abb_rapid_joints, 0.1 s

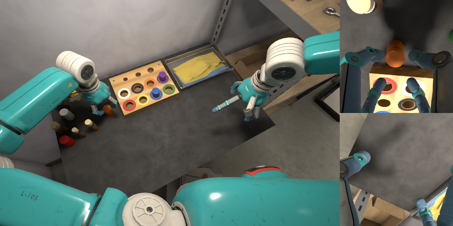R joints 137 26 -115 101 138 -54 55, 370 1 171, 1 0 -100, 95 30 1, 92, tips 0 -53 123, 96 0 108, 0 52 123, -96 0 109. L joints 47 94 -49 106 -84 81 104, 397 484 84, 0 -1 -100, 19 98 -1, 48, tips 0 31 123, 31 0 123, 0 -31 123, -31 0 124. Torso joints 398. Base. Camera 122 248 642, 41 -3 -91, 2 -100 4
T_ROB_R: MoveAbsJ [137.1,26.1,-115.2,101.0,138.2,-54.0,54.8], vmax, fine, tool0;
T_ROB_R: g_MoveTo 92.0;
T_ROB_R: Set_thumb [0.0,-53.0,122.9];
T_ROB_R: Set_index [96.4,0.0,108.4];
T_ROB_R: Set_middle [0.0,52.4,123.4];
T_ROB_R: Set_ring [-95.7,0.0,109.1];
T_ROB_L: MoveAbsJ [46.8,94.2,-49.4,106.0,-83.8,80.7,103.7], vmax, fine, tool0;
T_ROB_L: g_MoveTo 48.4;
T_ROB_L: Set_thumb [0.0,30.9,123.0];
T_ROB_L: Set_index [31.2,0.0,123.3];
T_ROB_L: Set_middle [0.0,-31.0,122.9];
T_ROB_L: Set_ring [-31.3,0.0,123.5];
Set_torso [398.2];
Set_base [0.0,0.0,0.0];

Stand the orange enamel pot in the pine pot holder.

T_ROB_R: g_MoveTo 92.4;
T_ROB_R: Set_thumb [0.0,-53.0,123.3];
T_ROB_R: Set_index [96.1,0.0,108.6];
T_ROB_R: Set_middle [0.0,52.7,123.4];
T_ROB_R: Set_ring [-96.7,0.0,108.5];
T_ROB_L: MoveAbsJ [45.8,93.9,-49.9,106.3,-84.7,79.3,104.0], vmax, fine, tool0;
T_ROB_L: g_MoveTo 48.5;
T_ROB_L: Set_thumb [0.0,30.4,123.0];
T_ROB_L: Set_index [31.3,0.0,123.3];
T_ROB_L: Set_middle [0.0,-30.7,122.8];
T_ROB_L: Set_ring [-31.4,0.0,123.5];
Set_base [0.3,0.0,0.0];
